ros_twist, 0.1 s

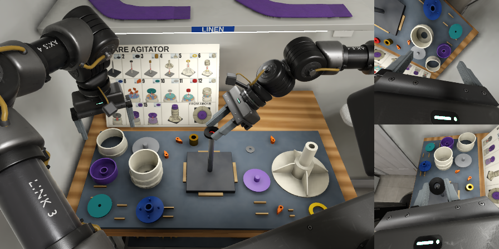R 516 -17 221, 6 74 -67, 100 -9 0, 37. L 581 251 265, 0 0 -100, 0 100 0, 110. Base. Camera 27 221 814, 65 -22 -73, -34 -94 -2

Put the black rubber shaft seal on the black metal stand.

right_twist: {linear: {x: -0.011, y: -0.007, z: -0.068}, angular: {x: 0.00, y: 0.00, z: 0.00}}
right_gripper: {position: 0.031}
left_twist: {linear: {x: 0.000, y: 0.000, z: 0.000}, angular: {x: 0.00, y: 0.00, z: 0.00}}
left_gripper: {position: 0.110}
cmd_vel: {linear: {x: 0.000, y: 0.000}, angular: {z: 0.00}}
